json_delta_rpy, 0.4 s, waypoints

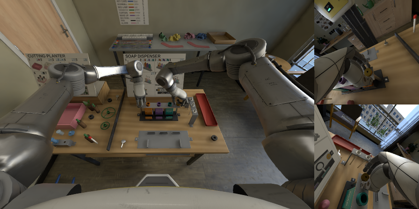R 600 -144 141, 0 0 -100, -22 -98 0, 32, tips 15 27 134, 26 75 135, 7 75 135, -11 43 71. L 599 120 141, 0 1 -100, 96 28 0, 32, tips 15 -26 134, 26 -74 136, 7 -75 135, -11 -44 71. Base. Head 0 50. Camera 136 1 688, 64 0 -77, 0 -100 0

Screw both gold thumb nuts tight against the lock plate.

{"right": {"position": {"x": -1.4, "y": 1.3, "z": 0.7}, "rotation": {"roll": -0.2, "pitch": -0.3, "yaw": 30.2}, "thumb": {"thumb_x": -0.4, "thumb_y": 0.0, "thumb_z": 0.0}, "index": {"index_x": 0.0, "index_y": 0.4, "index_z": 0.1}, "middle": {"middle_x": 0.0, "middle_y": 0.1, "middle_z": -0.1}, "ring": {"ring_x": 0.0, "ring_y": 0.3, "ring_z": 0.7}}, "left": {"position": {"x": -1.2, "y": 0.5, "z": 0.3}, "rotation": {"roll": -0.5, "pitch": 0.1, "yaw": 31.5}, "thumb": {"thumb_x": -0.4, "thumb_y": 0.6, "thumb_z": 0.1}, "index": {"index_x": 0.0, "index_y": 0.1, "index_z": 0.0}, "middle": {"middle_x": 0.0, "middle_y": 0.1, "middle_z": 0.0}, "ring": {"ring_x": 0.0, "ring_y": 0.1, "ring_z": 0.0}}, "base": {"forward": 0.0, "left": 0.1, "turn_left": 0.0}, "head": {"pan": 0.1, "tilt": 0.0}}
